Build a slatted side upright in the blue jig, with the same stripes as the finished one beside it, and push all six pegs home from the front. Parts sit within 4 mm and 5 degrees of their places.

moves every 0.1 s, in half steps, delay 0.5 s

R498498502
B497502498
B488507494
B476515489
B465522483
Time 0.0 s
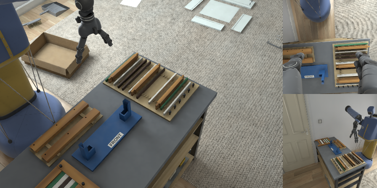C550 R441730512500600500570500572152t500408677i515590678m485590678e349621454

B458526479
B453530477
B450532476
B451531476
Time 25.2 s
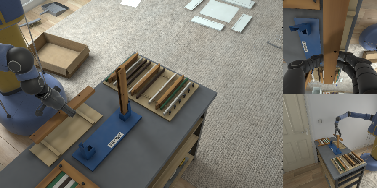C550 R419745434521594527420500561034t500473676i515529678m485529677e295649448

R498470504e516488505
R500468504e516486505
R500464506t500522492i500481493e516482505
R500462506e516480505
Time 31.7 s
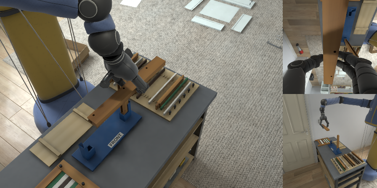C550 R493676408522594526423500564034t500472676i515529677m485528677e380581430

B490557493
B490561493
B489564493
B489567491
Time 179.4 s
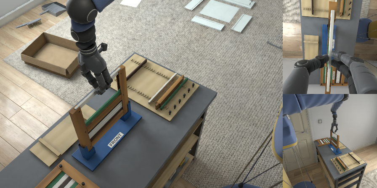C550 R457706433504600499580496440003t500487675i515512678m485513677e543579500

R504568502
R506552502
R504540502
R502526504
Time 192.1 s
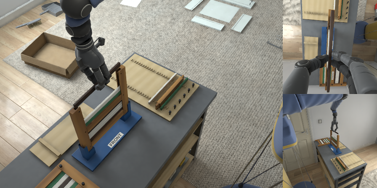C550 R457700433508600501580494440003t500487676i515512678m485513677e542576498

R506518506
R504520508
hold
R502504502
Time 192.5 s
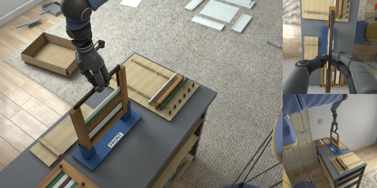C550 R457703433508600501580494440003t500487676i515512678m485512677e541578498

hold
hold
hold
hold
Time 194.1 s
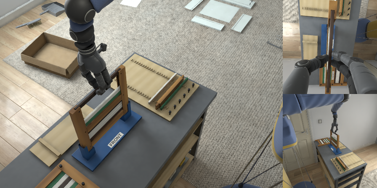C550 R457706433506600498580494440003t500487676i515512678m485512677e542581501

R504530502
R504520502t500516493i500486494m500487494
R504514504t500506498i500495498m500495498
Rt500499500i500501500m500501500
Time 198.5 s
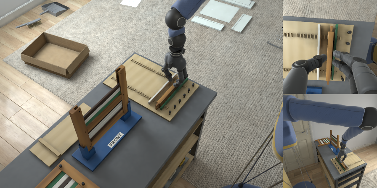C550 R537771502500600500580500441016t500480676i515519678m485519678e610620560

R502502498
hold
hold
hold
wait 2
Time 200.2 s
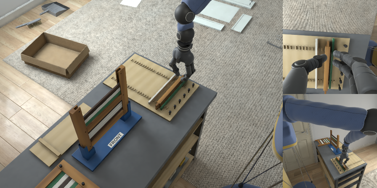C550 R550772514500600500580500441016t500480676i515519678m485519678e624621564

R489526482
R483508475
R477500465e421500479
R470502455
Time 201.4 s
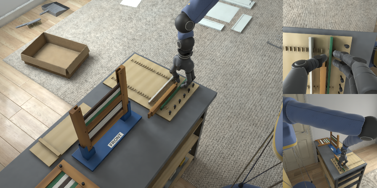C550 R548782507500600500580500441016t500480676i515519678m485519678e622629562

Rt500501499
hold
R502500502
R504486504
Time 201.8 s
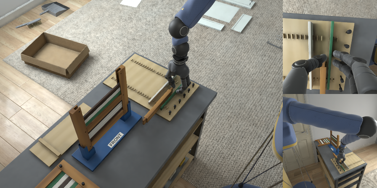C550 R541782499500600500580500441017t500479677i515519678m485519678e613631559

R506468510t500499500i500501500
R491460518
R471462527
R455482534e435478478
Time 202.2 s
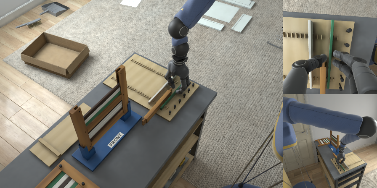C550 R541782499500600500580500441016t500480676i515519678m485519678e612631559

R446500540e425486471
R453506534
R471506523500502500500
R488504512
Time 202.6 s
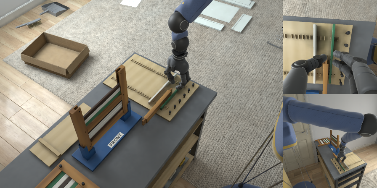C550 R540774501499600500580501441017t500480676i515519678m485519678e614627560

R498502504
hold
hold
hold
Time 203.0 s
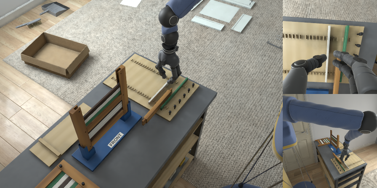C550 R529773509500600500580500440018t500479676i515519678m485519678e610625559

hold
hold
R508520508
R513540515
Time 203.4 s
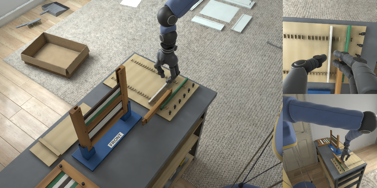C550 R528773510500600500580500440018t500479676i515519678m485519678e609625559

R513550515
R510548510
R506540506
R504532502t500504500i500495500m500495500
R502520500t500505500m500494500
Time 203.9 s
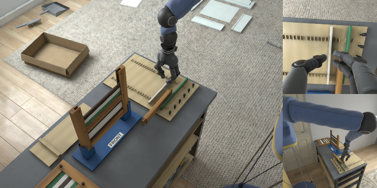C550 R529776511500600500580500440018t500479676i515519678m485519678e609626558

R502508502i500495500
Rt500505500i500494500m500494500
Rt500505500i500495500m500494500
R502502500t500499500i500494500m500499499
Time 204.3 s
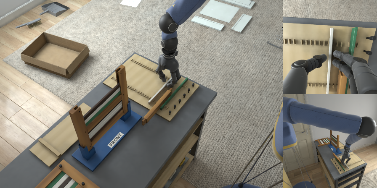C550 R531786513500600500580500440017t500479676i515519678m485519678e609632557

Rt500505498i500496498m500495498
Rt500514493i500490495m500488494
R500492500t500523489i500485492m500482492
R502478500t500524488i500483492m500481492e462476489
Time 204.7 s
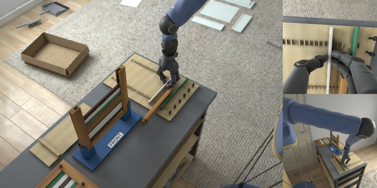C550 R531787513500600500580500440007t500484677i515513679m485513679e609633557

R502460502i500483492m500481492
R500446502
R494426498
R488410494
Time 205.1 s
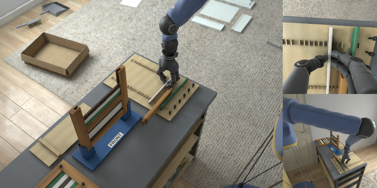C550 R531787513500600500580500440004t500485676i515512678m485512678e609633557

R480402491e454436490
R476400489e443434484
R472398487e443438482
R472398487e443438480
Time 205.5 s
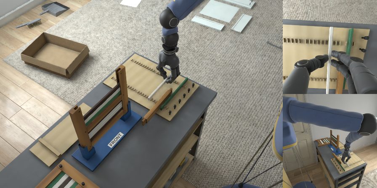C550 R530776513500600500580500440003t500486676i515511678m485511678e611627559

R472400487
R472400487498498500500
R472400489e435432472
R474398489
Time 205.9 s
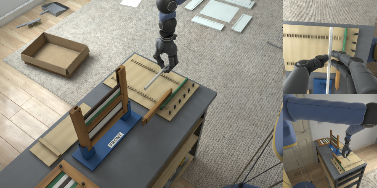C550 R525754510499600500580501440003t500486676i515511678m485511678e612615561

R472398487
R471400483
R465408475e412436453
R457414464e398430442
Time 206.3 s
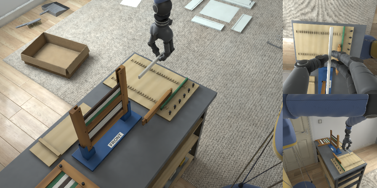C550 R519730507499600500580501440003t500486676i515511678m485511678e611603562

R448428448e377416423
R442446434e367406409
R439470426e362420399
R439488422e360458397
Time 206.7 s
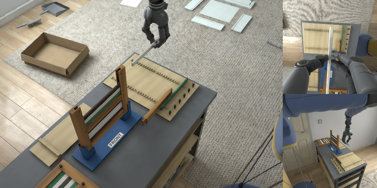C550 R512707503499600499580501441003t500486676i515511678m485511678e609590560

R439500418e362492399
R439506416e364504395
R439510416e368502389
R439508414
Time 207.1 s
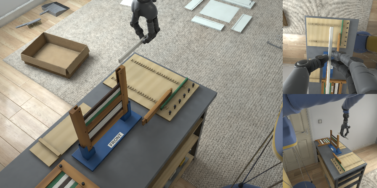C550 R500693490499600499580500440003t500486676i515511678m485511678e597574552

R439508414
R439508416
R445512424
R452514434e400514378
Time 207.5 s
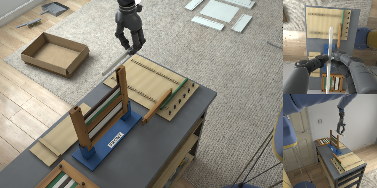C550 R485693471500600499580500440003t500486676i515511678m485511678e578570539

R466514453e414512389
R479512471e429512405
R492508488
hold
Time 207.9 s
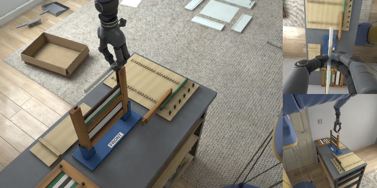C550 R471694451500600499580500441003t500486676i515511678m485511678e561573524

hold
hold
hold
hold
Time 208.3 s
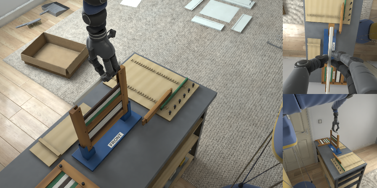C550 R463697441500600499580500441003t500486676i515511678m485511678e552575513

R502502504
R504502506
hold
hold
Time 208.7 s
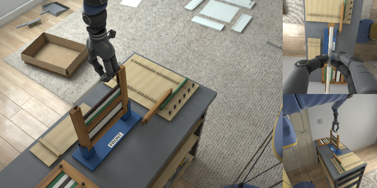C550 R463697441499600499580500441003t500486676i515511678m485511678e551575513

hold
hold
hold
hold
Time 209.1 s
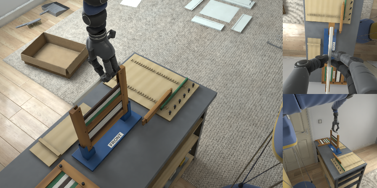C550 R463697441499600499580500441003t500486676i515511678m485511678e552575513

R502504504500500496500
R502504504500500494500
R502506502500500494500
R502506504500500494500
R502508504
R502510504
R504514504
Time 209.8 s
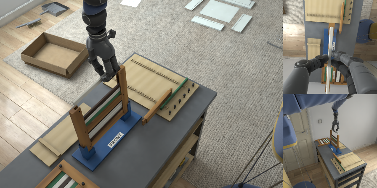C550 R464697441501600499580499440003t500486676i515511678m485511678e551575512

R504518504
R500516502
R500512500
R502512500496500504500
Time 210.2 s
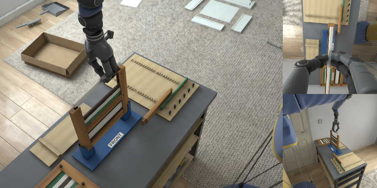C550 R463699441505600499580496441003t500486676i515511678m485511678e549576510

R504516502494500506500
R506520506
R506520506
hold
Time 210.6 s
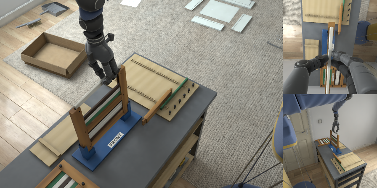C550 R463702441505600499580496441003t500486676i515511678m485511678e549578510

R502504502
hold
hold
R504502504498500500500
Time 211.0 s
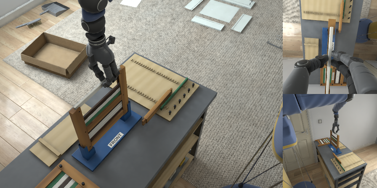C550 R463705441502600497580496441003t500486676i515511678m485511678e550581512

hold
hold
R502500502
hold
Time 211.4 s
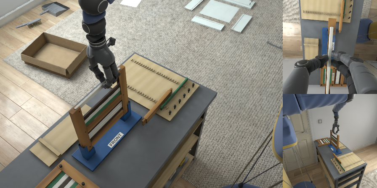C550 R463706441502600497580496441003t500486676i515511678m485511678e550582512

hold
hold
R504518504
R502534504
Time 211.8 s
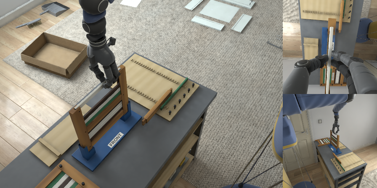C550 R463706441502600496580496441003t500486676i515511678m485511678e550582513

R502546502
R502550502
R504544504e449526426
R504534504
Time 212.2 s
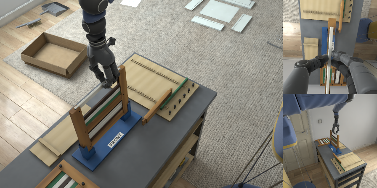C550 R463706441502600496580496441003t500486676i515511678m485511678e550582513

R504522502
R504516504t500517492i500487494m500486493
R502510504t500506498i500495498m500495498
R502506504t500499500i500501500m500501500
